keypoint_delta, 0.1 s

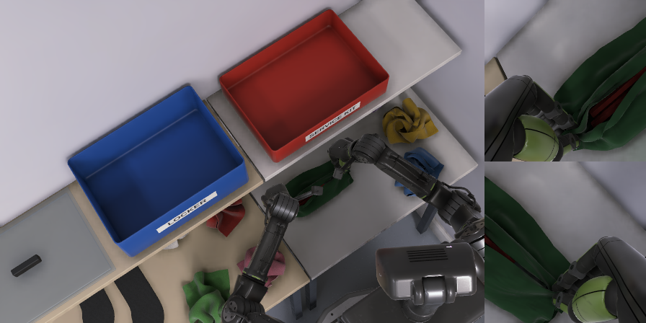R 111 1906 728, 9 98 -19, -67 20 71, 0, tips 15 40 124, 21 52 126, 4 48 126, -13 47 122, -27 49 110. L -54 1906 611, 14 98 -16, 39 -21 -90, 0, tips 15 -36 125, 22 -50 126, 3 -47 126, -13 -47 122, -28 -49 110. Base. Camera 1932, -9 92 37, 100 10 0

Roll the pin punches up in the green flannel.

R500500500501501500501501500t505533483i498478490m501489494l500500500 L500500500500500500500500500t504464482i497519491m503510494l500500500 B500500500
